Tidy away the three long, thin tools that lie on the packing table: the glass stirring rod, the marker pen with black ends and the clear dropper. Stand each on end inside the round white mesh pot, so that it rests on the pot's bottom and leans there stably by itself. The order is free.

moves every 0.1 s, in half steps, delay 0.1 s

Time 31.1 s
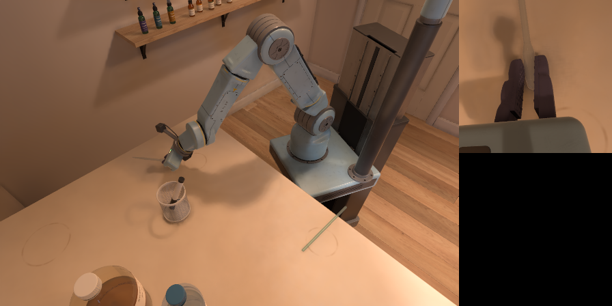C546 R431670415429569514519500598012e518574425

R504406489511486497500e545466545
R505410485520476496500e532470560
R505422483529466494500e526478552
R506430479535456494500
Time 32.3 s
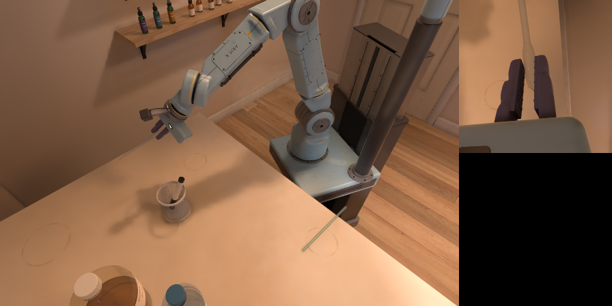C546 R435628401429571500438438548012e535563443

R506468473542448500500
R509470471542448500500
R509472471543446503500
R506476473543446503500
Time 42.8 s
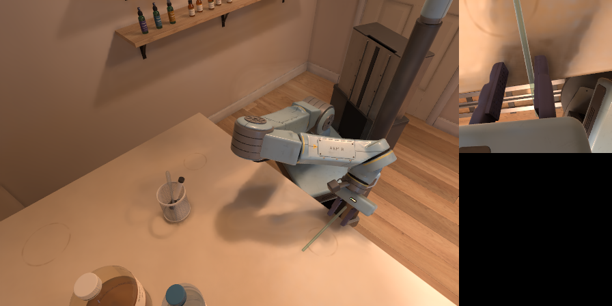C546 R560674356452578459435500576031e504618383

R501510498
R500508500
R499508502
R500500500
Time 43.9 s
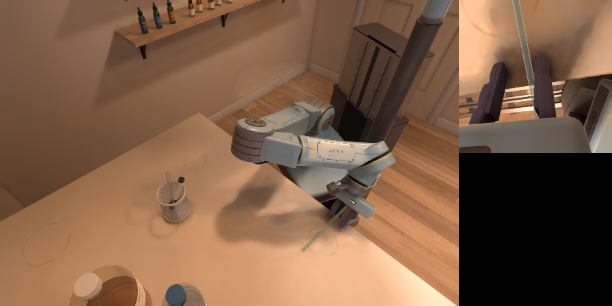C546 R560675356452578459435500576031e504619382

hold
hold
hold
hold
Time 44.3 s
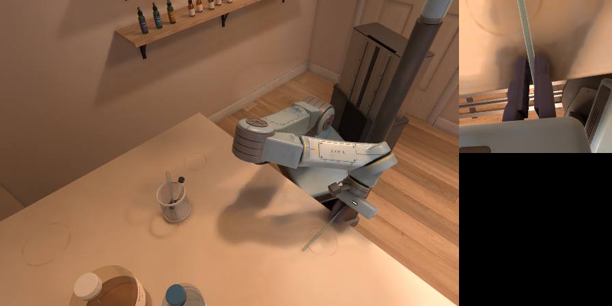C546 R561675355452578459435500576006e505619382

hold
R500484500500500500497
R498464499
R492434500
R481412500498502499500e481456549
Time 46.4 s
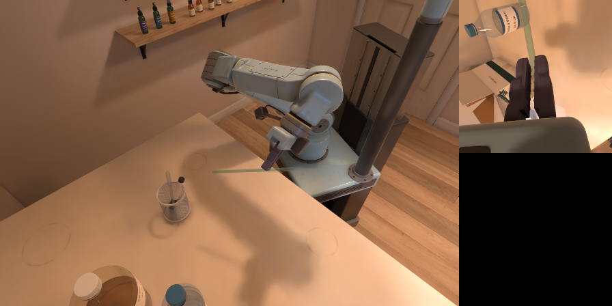C546 R506615355442570457545570555005e483601437

R420476501462542480500
R420480501462542482500
R422482503462544480500e485520522
R424484502460544479500
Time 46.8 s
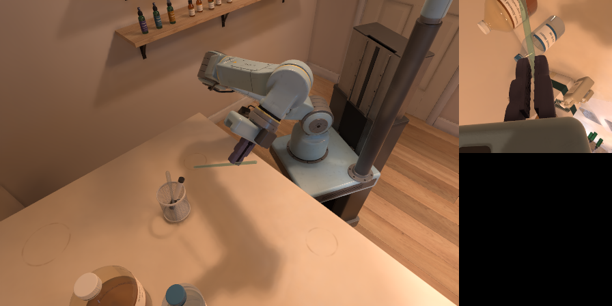C546 R491611356440567457566572521005e481604443

R424488502460542481500
R426490502460542481500
R428494503458542479500e485522514
R433498500456542478500e484524510
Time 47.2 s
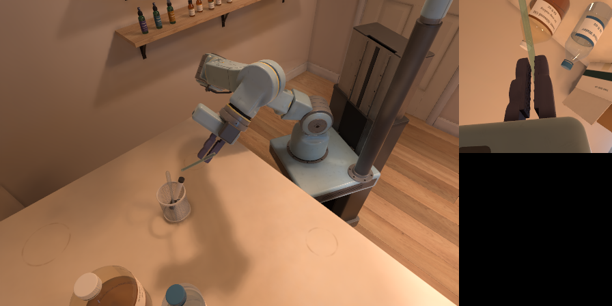C546 R474608356436565458577560476005e478608447

R435502501456542480500e486522510
R438504504456542480500e488520511
R436512503458540481500e486526510
R439520502462536482500e485532508
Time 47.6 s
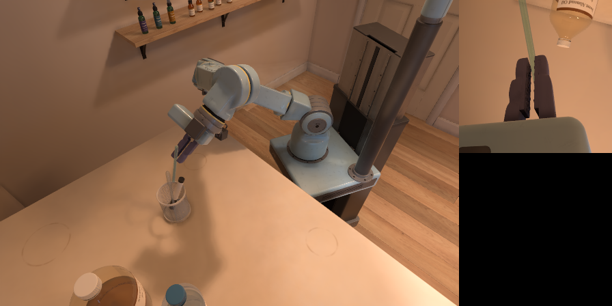C546 R458608356433561458569529433005e474614450

R453526502474522488500e485532508
R474526504489510496500e487526507
R491516503
R498506499500500500500
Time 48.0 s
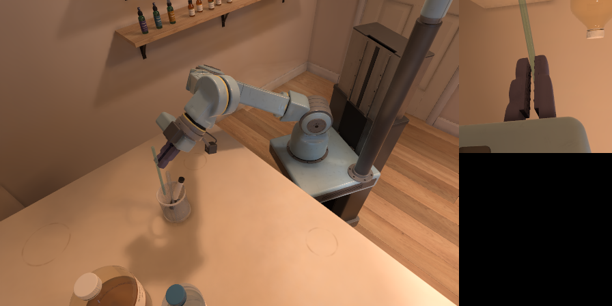C546 R450614357431559458559513421005e472619451

hold
hold
R499508504
R497520510
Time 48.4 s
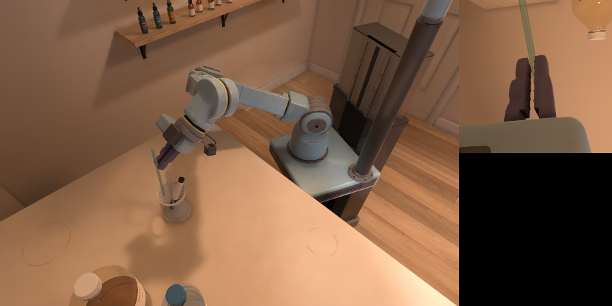C546 R450615357431559458560513421005e471620451

R493538510500502500500
R494552506e486536510
R494562505e484544510
R492564506e484548512
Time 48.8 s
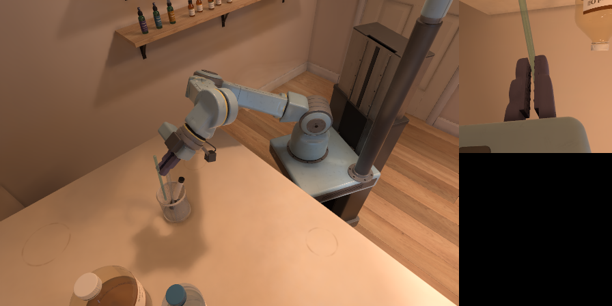C546 R448625359431559459559513420005e469627454

R492562506e486546512
R492562504e488544513
R494552505e491538510
R497540503e492534506
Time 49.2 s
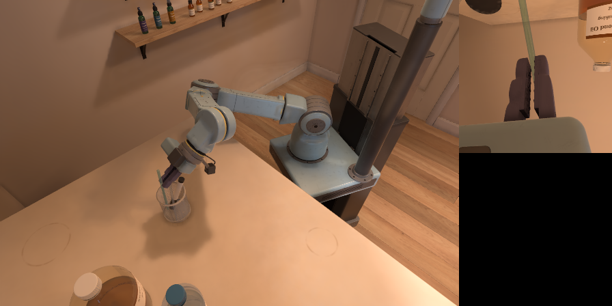C546 R447636360431559458559513420005e467634456

R497528503
R499516502
hold
R500502500
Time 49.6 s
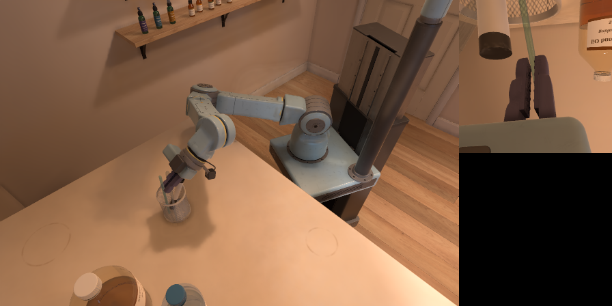C546 R447642360431559459559513420005e466639457

hold
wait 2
R500502500500498500500
R500506500
R498508499
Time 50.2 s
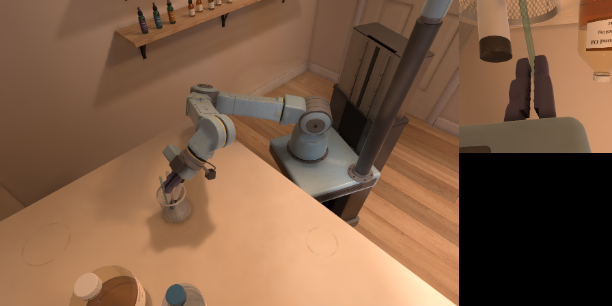C546 R447642360431559458560513421005e465640457

R500506500
R500500500
hold
hold
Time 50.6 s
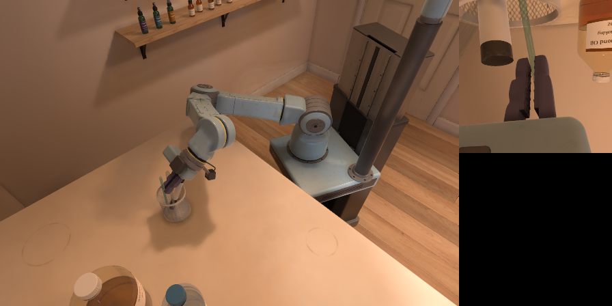C546 R446642360431559458560513421005e465640457

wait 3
R500500500501500498515
hold
R500500500500500500500
hold
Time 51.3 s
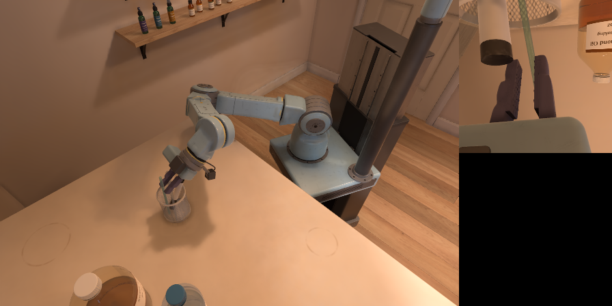C546 R447642360432560458560513421020e465640457

hold
hold
R504492501
R511484505
R520466510
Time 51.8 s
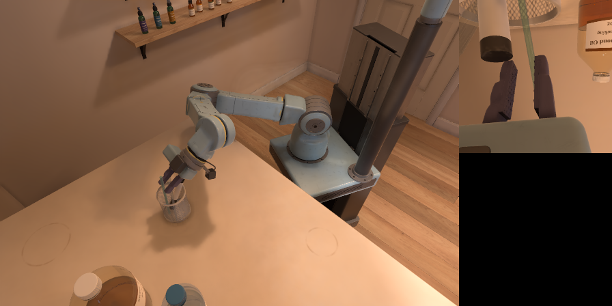C546 R448641361432560458560513421021e466638458

R527452515e512456510
R535438517e516446509
R535432517e522436511
R531424514e524432510
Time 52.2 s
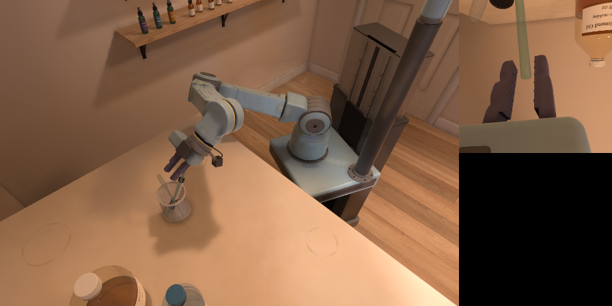C546 R453630364432560458560513421021e468630460

R524422511500500500539e525436506
R517428507e523448501
R511438505e520460498
R506458502e514472496
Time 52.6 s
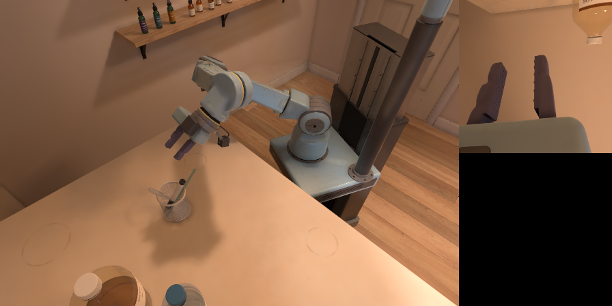C546 R458614366431560458560513421040e473616461

R502472501e509482497
R500488500e503494499
hold
hold
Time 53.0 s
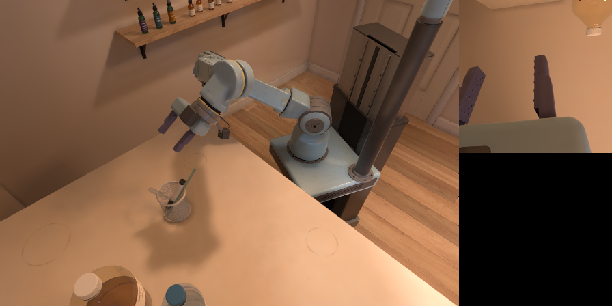C546 R459609366432560458560513421060e475612460

hold
hold
hold
hold
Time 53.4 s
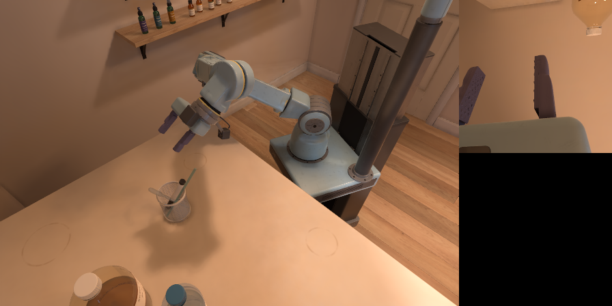C546 R459609366432560458560513421060e475612461

hold
hold
hold
hold
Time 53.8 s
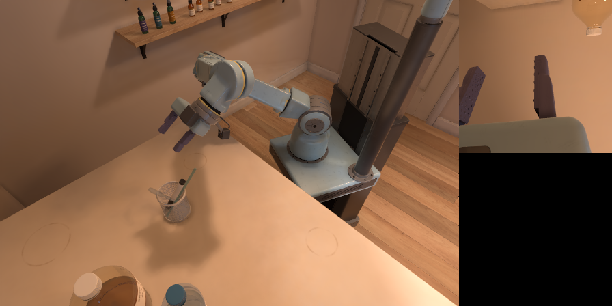C546 R459610366432560458560513421060e475612461

done
